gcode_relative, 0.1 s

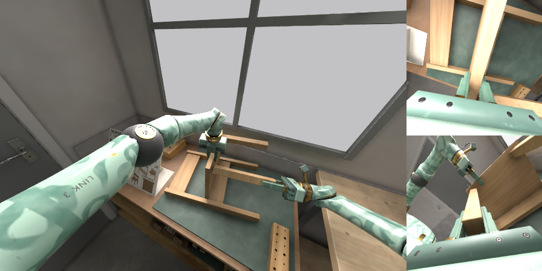R 465 -225 258, 23 97 1, 84 -19 -51, 32. L 572 -11 271, 2 0 -100, -23 -97 0, 20. Base. Head 3 36. Camera 119 5 736, 80 5 -59, 6 -100 0

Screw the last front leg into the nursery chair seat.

T1 G91 G1 X0.0 Y0.0 Z0.0 A2.2 B9.4 C0.1 S0.4
T2 G91 G1 X0.0 Y0.0 Z0.0 A0.0 B0.0 C0.0 S0.0
